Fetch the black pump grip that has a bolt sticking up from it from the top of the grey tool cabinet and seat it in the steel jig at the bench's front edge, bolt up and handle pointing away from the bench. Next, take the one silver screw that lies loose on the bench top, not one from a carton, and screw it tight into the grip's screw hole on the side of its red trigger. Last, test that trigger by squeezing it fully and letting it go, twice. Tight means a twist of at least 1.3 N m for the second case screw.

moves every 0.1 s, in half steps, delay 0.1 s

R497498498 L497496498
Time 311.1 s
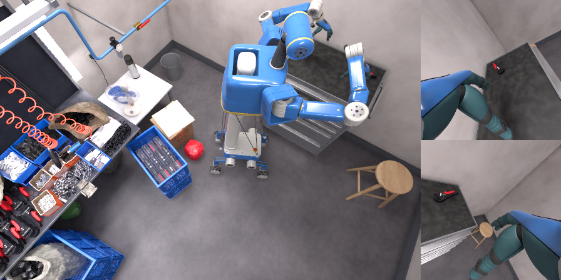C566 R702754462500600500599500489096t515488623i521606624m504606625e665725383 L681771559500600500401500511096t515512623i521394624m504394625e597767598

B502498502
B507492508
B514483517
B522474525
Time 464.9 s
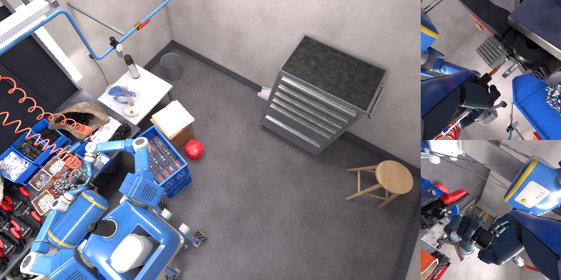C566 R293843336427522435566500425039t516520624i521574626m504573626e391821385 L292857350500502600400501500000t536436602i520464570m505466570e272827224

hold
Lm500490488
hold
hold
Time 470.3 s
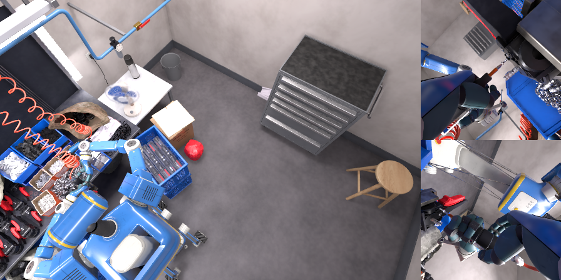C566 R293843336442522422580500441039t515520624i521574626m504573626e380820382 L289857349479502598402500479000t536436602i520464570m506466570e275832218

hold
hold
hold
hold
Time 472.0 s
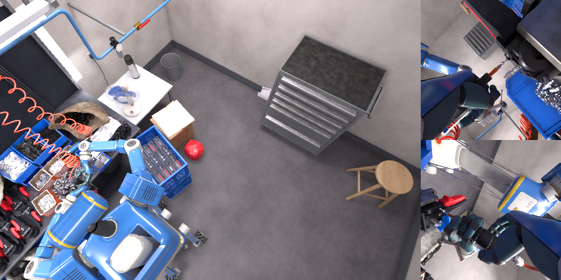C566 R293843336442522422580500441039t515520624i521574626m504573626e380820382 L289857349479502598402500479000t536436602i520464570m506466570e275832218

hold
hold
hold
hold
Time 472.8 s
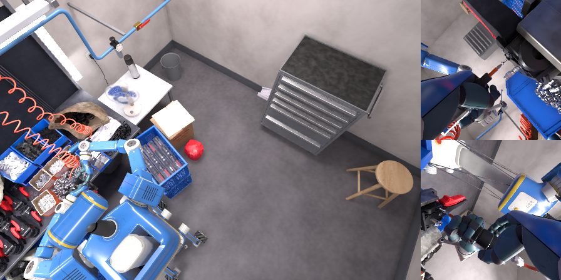C566 R293843336442522422580500441039t516520624i521574626m503573626e380820382 L289857349479502598402500479000t536436602i520464570m505466570e275832218

hold
hold
hold
Lm500490487
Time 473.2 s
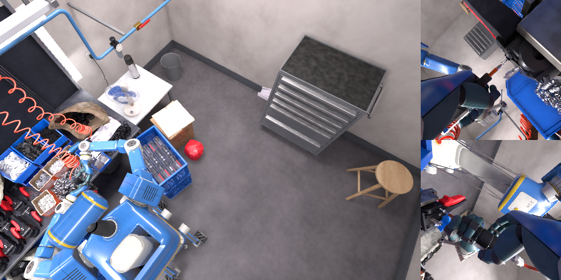C566 R293843336442522422580500441039t516520624i521574626m503573626e380820382 L289857349479502598402500479000t536436602i520464570m505466570e275832218

hold
Rt501513498
hold
hold
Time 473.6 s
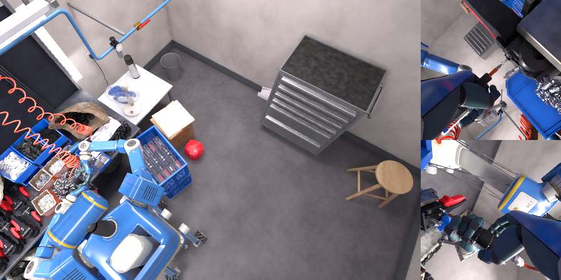C566 R293843336442522422580500441039t515520624i521574626m503573626e380820382 L289857349479502598402500479000t536436602i520464570m505466570e275832218

hold
hold
Lm501490487
hold
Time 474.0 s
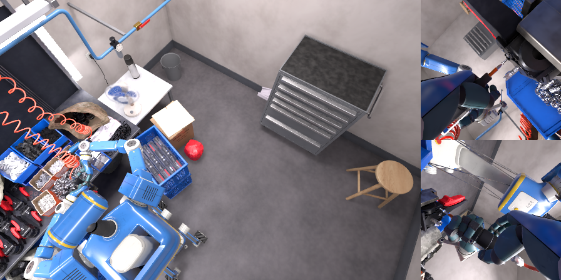C566 R293843336442522422580500441039t515520624i521574626m503573626e380820382 L289857349479502598402500479000t536436602i520464570m505466570e275832218

hold
Li500491487
hold
hold
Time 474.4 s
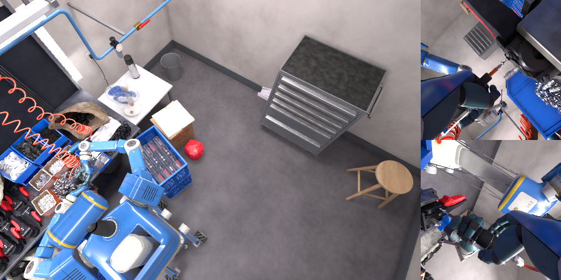C566 R293843336442522422580500441039t515520624i521574626m503573626e380820382 L289857349479502598402500479000t536436602i520464570m506466570e275832218

R503498499
hold
R503500499 L503498499
hold
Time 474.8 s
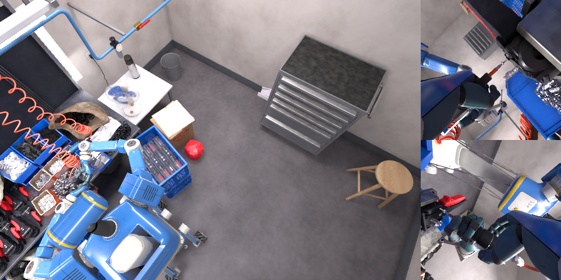C566 R293843336442522422580500441039t515520624i521574626m503573626e380820382 L289857349479502598402500479000t536436602i520464570m506466570e275832218

Lm500490488
hold
hold
Li501491487
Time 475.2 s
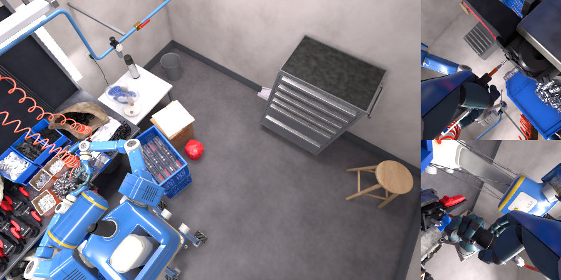C566 R293844336442522422580500441039t515520624i521574626m503573625e380820382 L289858349479503598402500479000t536436602i520464570m506466570e275832218

hold
L503500499
hold
hold
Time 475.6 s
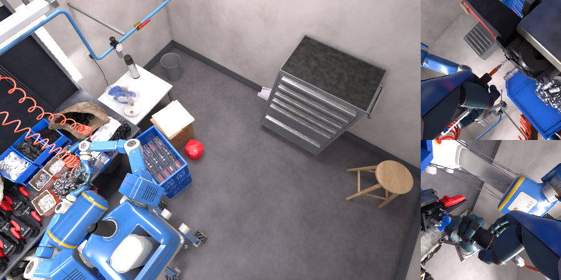C566 R293844336442522422580500441039t515520624i521574626m503573625e380820382 L289858349479503598402500479000t536436602i520464570m506466570e275832218

hold
Rt502521495i500488497m501491497
Rt503530491i500482495m501488495
hold
Rt503529491i500482496m501488496 L500500500
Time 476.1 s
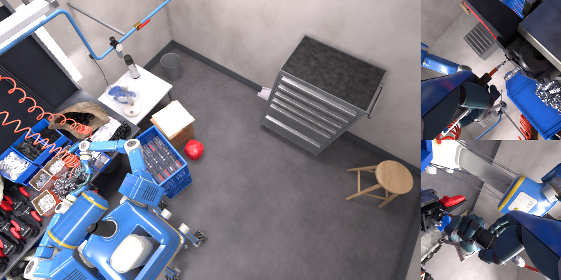C566 R293844336442522422580500441035t515522624i521573625m503572625e380820382 L289858349479503598402500479000t536436602i520464570m506466570e275831218

hold
hold
hold
hold
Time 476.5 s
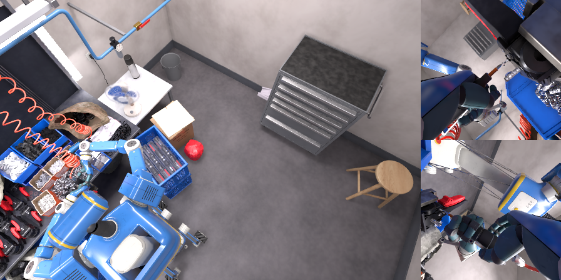C566 R293844336442522422580500440035t515523624i521573626m504572625e380820382 L289858349479503598402500479000t536436602i520464570m506466570e275831218

Lm500490487
Rt502524493i499485496m500490496
Rt502520495i499487497m500491497
Rt501518496i500489498 Li501491488
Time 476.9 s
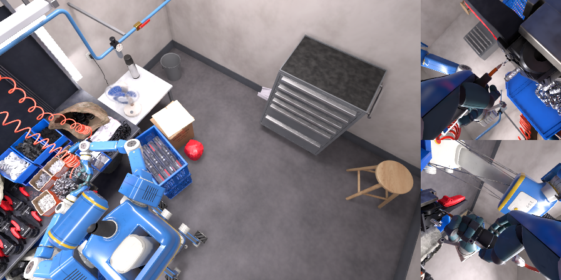C566 R293844336442522422580500440035t515522624i521573625m504572625e380820382 L289858349479504598402500479000t536436602i520464570m505466569e275831218

Rt501516496i500490498m501492498
Rt501515497i500491499m501493498
Rt501515497
Rt501514497i500491498
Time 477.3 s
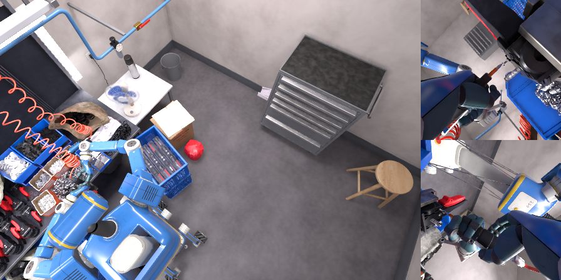C566 R293844336442522422580500440036t515521624i521573626m504572625e380820382 L289858349479504598402500479000t536436602i520464570m505466569e274831218

Ri500492498m500493498
hold
hold
hold
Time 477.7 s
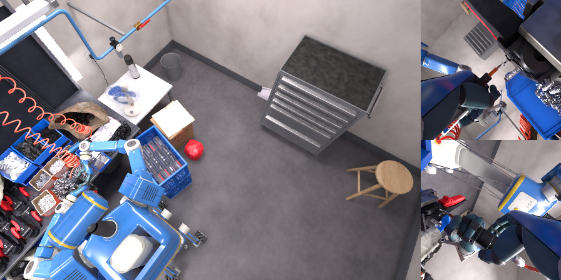C566 R293844336442522422580500440037t515521624i521574625m504572625e380820382 L289858349479504598402500479000t536436602i520464570m505466569e274831218

Rt501514497m501494498
Ri500492499
hold
hold
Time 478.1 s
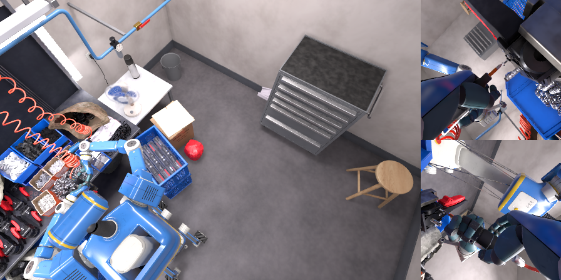C566 R293844336442522422580500440038t515520624i521574625m504572625e380820382 L289858349479504598402500479000t536436602i520464570m505466569e274831218

hold
hold
hold
hold
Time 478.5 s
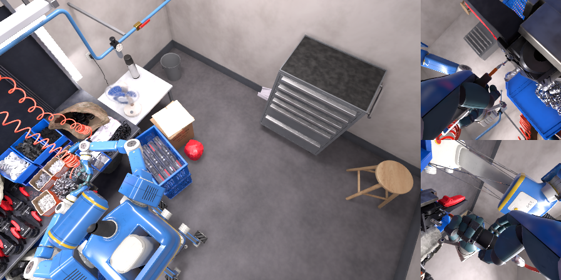C566 R293844336442522422580500441038t515520624i521574626m504572625e380820382 L289858349479504598402500479000t536436602i520464570m505466569e275831218

hold
hold
hold
hold
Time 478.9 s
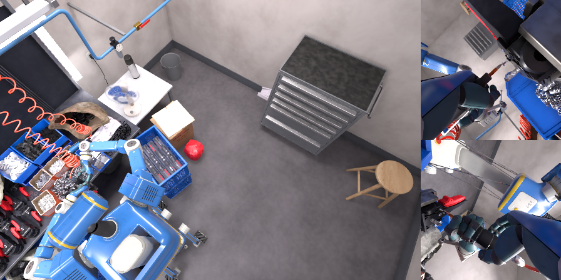C566 R293844336442522422580500441038t515520624i521574626m504572625e379820382 L289858349479504598402500479000t536436602i520464570m505466569e275831218

hold
hold
hold
hold
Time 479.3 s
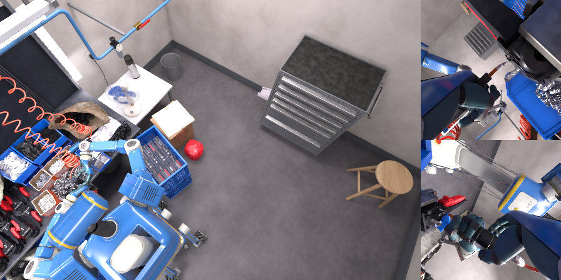C566 R293844336442522422580500441038t515520624i521574626m504572625e379820382 L289858349479504598402500479000t536436602i520464570m505466569e275831218

hold
hold
hold
Lm499490488
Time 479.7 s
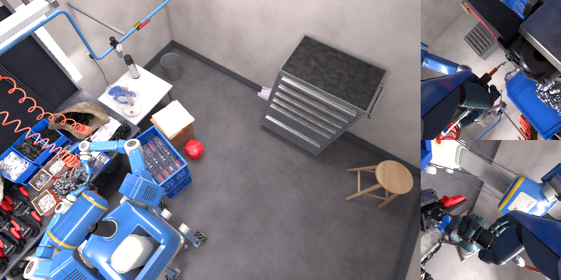C566 R293844336442522422580500441038t515520624i521574626m504572625e379820382 L289858349479504598402500479000t536436602i520464570m505466569e275831218

hold
hold
Lm500490488
hold
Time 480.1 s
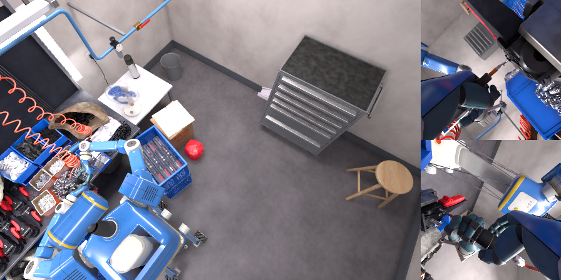C566 R293844336442522422580500441038t515520624i521574626m504572625e380820382 L289858349479504598402500479000t536436602i520464570m505466570e275831218

hold
hold
hold
hold
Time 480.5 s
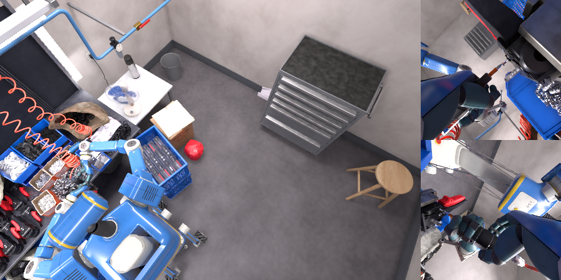C566 R293844336442522422580500441038t515520624i521574626m504572625e380820382 L289858349479503598402500479000t536436602i520464570m505466570e275831218

hold
hold
R500500500 Lm501490488
Rt502521495i500487497m500491497 L499500502
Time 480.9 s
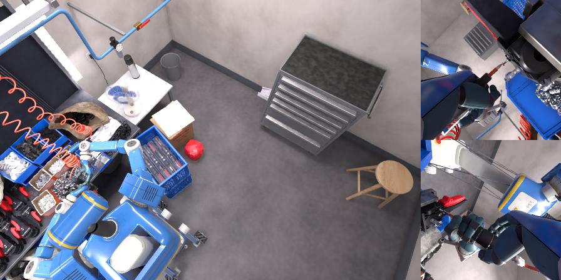C566 R293844336442522422580500441038t515520624i521574626m504572625e380820382 L289858349479504598402500479000t536436602i520464570m505466570e275831218

Rt503530491i499481495m500488496
R499500502 L498500503
hold
hold
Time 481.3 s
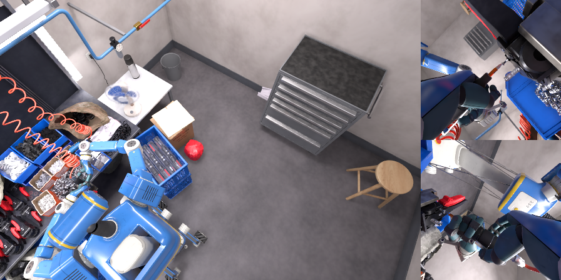C566 R293844336442522422580500440035t516522624i520573625m504571625e379820381 L289858349479504598402500479000t536436602i520464570m506466570e274831219

hold
hold
hold
hold
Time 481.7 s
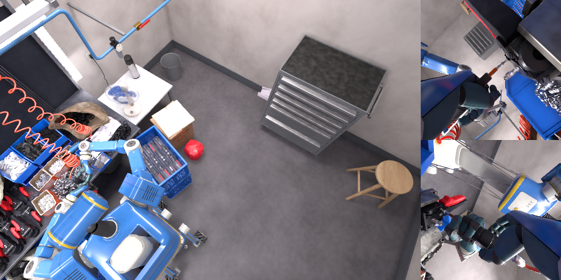C566 R292844337442522422580500440035t515523624i520573625m504572625e379820381 L289858349479504598402500479000t536436602i520464570m506466570e274831219

Lm500490488
hold
hold
hold
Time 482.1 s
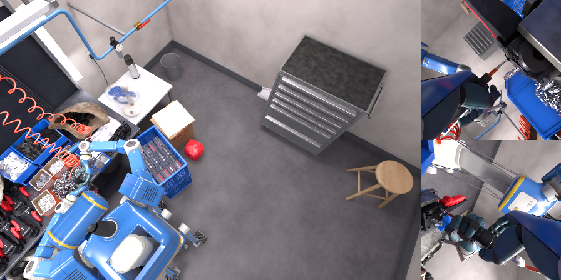C566 R292844337442522422580500440035t515523624i520573625m504572625e379820381 L289858349479504598402500479000t536436602i520464570m506466570e274831219

Li500491488
hold
hold
hold
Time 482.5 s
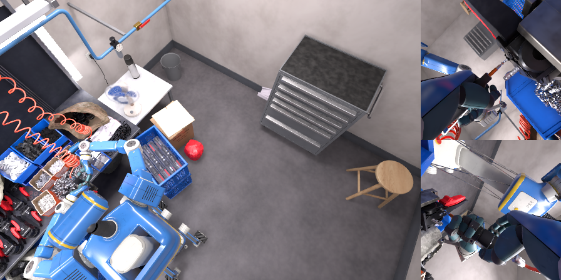C566 R292844337442522422580500440035t515523624i520573625m504572625e379820381 L289858349479504598402500479000t535436602i520464570m506466570e274831219

hold
hold
hold
hold
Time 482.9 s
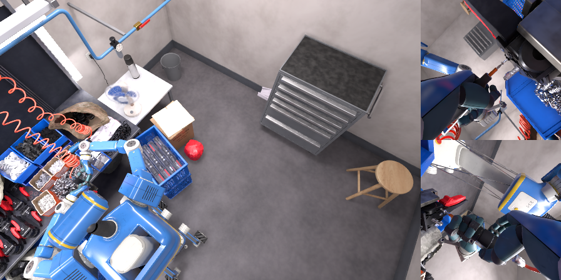C566 R292844337442522422580500440035t515523624i520573625m504572625e379820381 L289858349479504598402500479000t535436602i520464570m506466570e274831219

hold
Rt502528491 Li501491488
hold
Lm500491487
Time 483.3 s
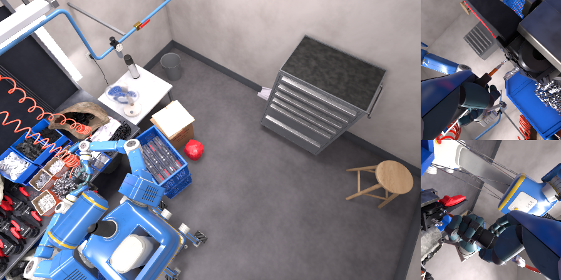C566 R292844337442522422580500440035t515523624i520573625m504572625e379820381 L289858349479504598402500479000t535436602i520464570m506466570e274831219

hold
hold
R502500501
L499502502
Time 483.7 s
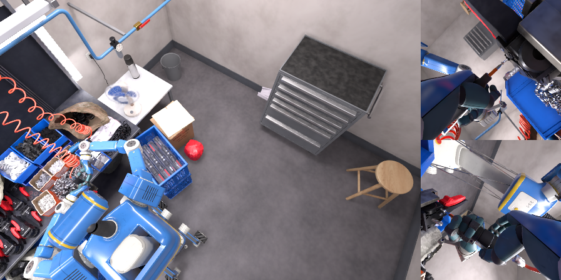C566 R292844337442522422580500440034t515523624i520573625m503572625e379820381 L289858350479504598402500479000t535436602i520464570m505466569e274831219

hold
R502502501
hold
L500504500m500490488
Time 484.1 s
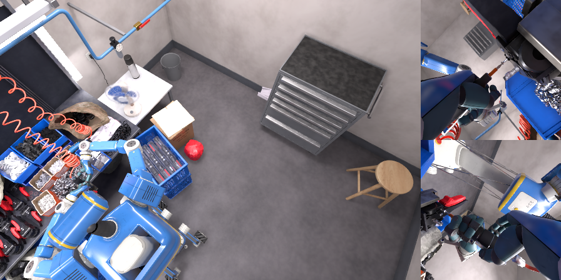C566 R292844337442522422580500440034t514523624i520572625m503571625e379820381 L289858350479504598402500478000t536437603i520464569m505466569e274831219

Li501490490
hold
Lm500489489
Li501489491m500489490
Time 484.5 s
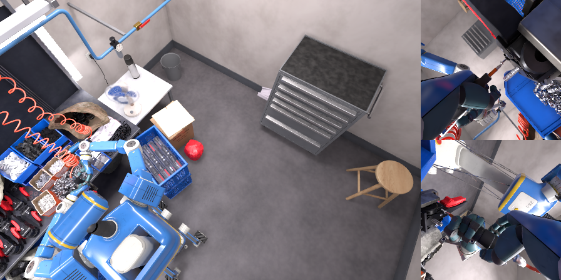C566 R293844337442522421581500441034t514523624i520572625m504571624e379820381 L289858350476504597403500476000t536437603i520465568m505467568e275832219

hold
hold
hold
Lm501489490
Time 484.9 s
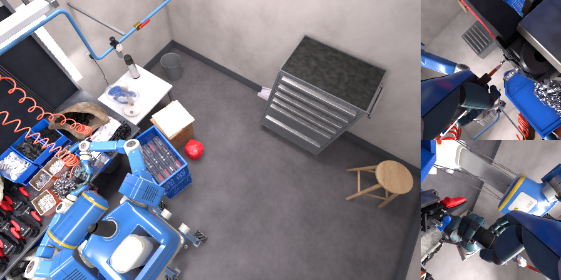C566 R292844337442522421581500441033t514523624i520572625m504571624e379820381 L288858350476504597403500476000t536437603i520465568m505467569e275832219

Li501489492
hold
hold
hold
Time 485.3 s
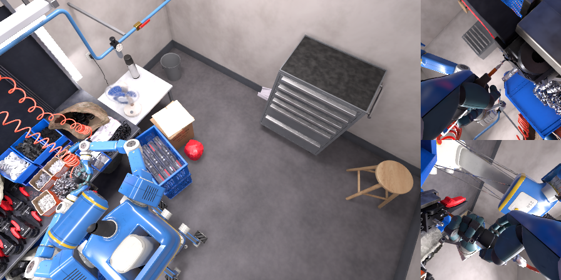C566 R292844337442522422580500440033t515523624i520572625m504571625e379820381 L289858350477504597403500477000t536437603i520464569m505466570e275832219

hold
hold
hold
hold
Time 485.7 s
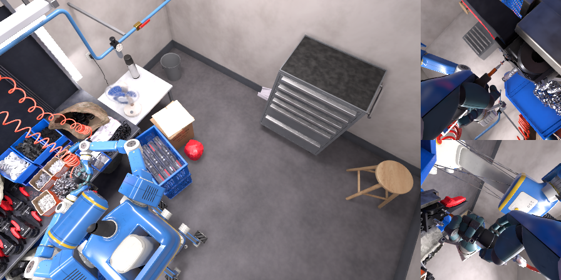C566 R292844337442522422580500440033t515523624i520572625m504571625e379820381 L289858350478504597402500478000t536437603i520464569m505466570e275832219

hold
hold
Lm501490488
hold
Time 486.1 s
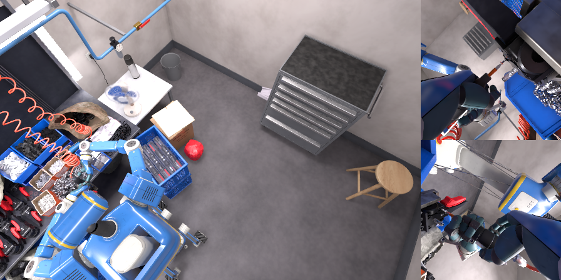C566 R292844337442522422580500440033t515523624i520572625m504571625e379820381 L289858350478504597402500478000t536437603i520464569m505466570e275832219

hold
R503498499
L500500500m500491487
R503500499
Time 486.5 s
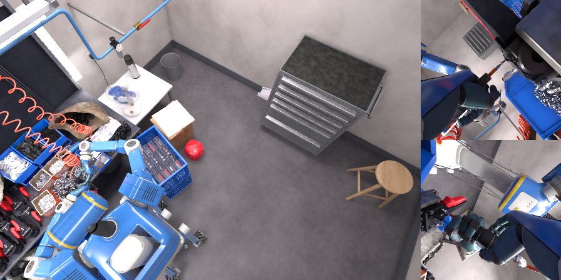C566 R292844337442522422580500440033t515523624i520572625m504571625e379820381 L289858350478504597402500478000t536437603i520464569m506466570e275832219

hold
R503500499 L499502497
hold
hold
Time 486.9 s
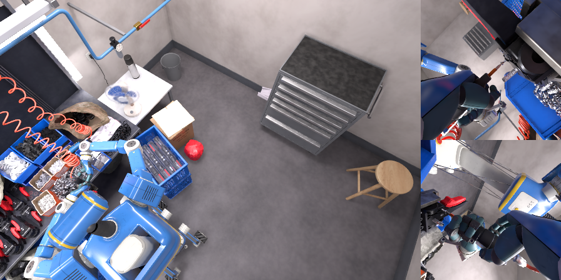C566 R292844336442522422580500440033t514523624i520572625m504571624e379820381 L289858350478504597403500478000t536437603i520464568m505466569e275832219

R502502501
Lm501490488
hold
hold
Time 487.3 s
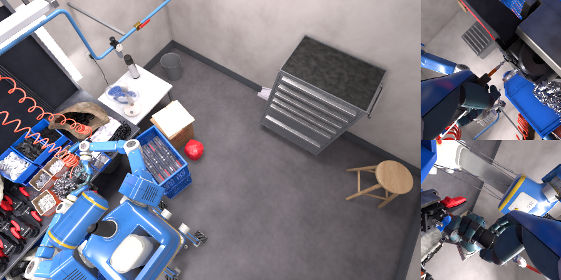C566 R292845336442522421581500441033t514523624i520572625m504571624e379820381 L289859350476504597403500476000t536437603i520464568m505466569e275832218

hold
hold
hold
L501502498i501489493
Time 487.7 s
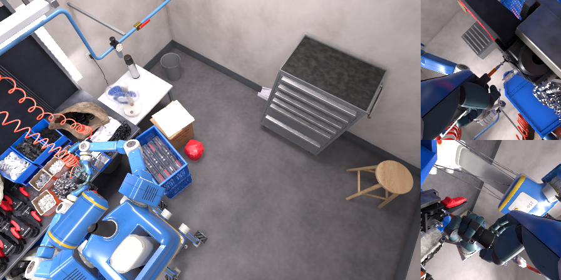C566 R292845336442522421581500441033t514523624i520572625m504571624e379820381 L288859350476504597403500476000t536437603i520464568m506466569e275832218

R502500501
R502500501
R502502501 L499502497
hold
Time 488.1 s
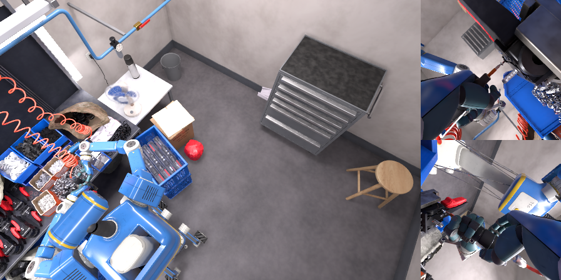C566 R292845336442522421581500441033t514523624i520572625m504571624e379820381 L288859350476504597403500476000t536437603i520464568m506466569e275833218

L501502498
R502502501 Lm500489489
L500502500
hold
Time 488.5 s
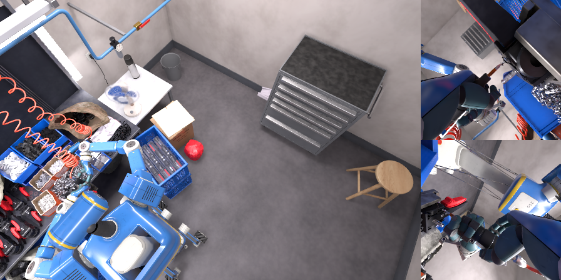C566 R292845336442522421581500441033t514523624i520571625m504571624e379820381 L288859349476504597403500476000t535437603i520464568m506466569e275833218

Li501489493
hold
hold
hold
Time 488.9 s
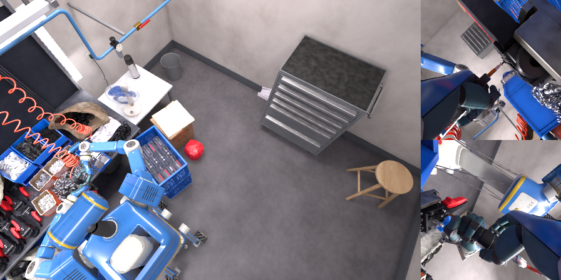C566 R292845336442522421581500441033t514523624i520571625m504571624e378820381 L288859349476504597403500476000t535437603i520464568m505466570e275833218

hold
hold
R503500502
L500500500i501489493
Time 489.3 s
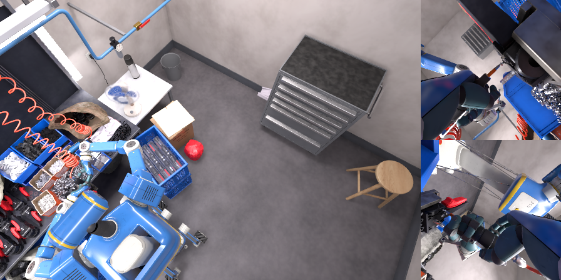C566 R292845336442522421581500441033t515523624i520572625m504571624e379820381 L288860349476504597403500476000t535437603i520463569m505465570e275833218

R502500501
R502500501 L501500498
R502502501
hold
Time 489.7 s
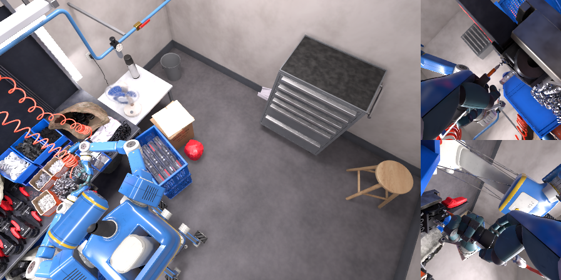C566 R292846336442522421581500441033t515523624i520571625m504571624e378821381 L288860349476504597403499476000t535436603i520463568m505466570e276833218

L501500498
Lm500491487
hold
hold
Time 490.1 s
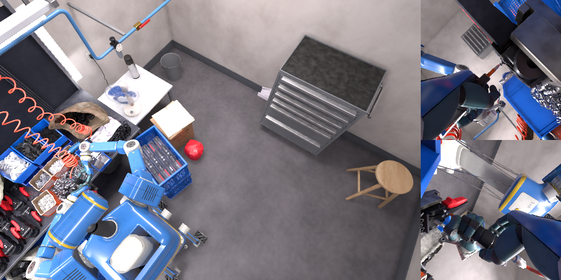C566 R292846336442522421581500441033t515523624i520571625m504571624e378821381 L288860349476504597403499476000t535436603i520463568m505466570e276833218

hold
Lm501491487
R503500502
hold
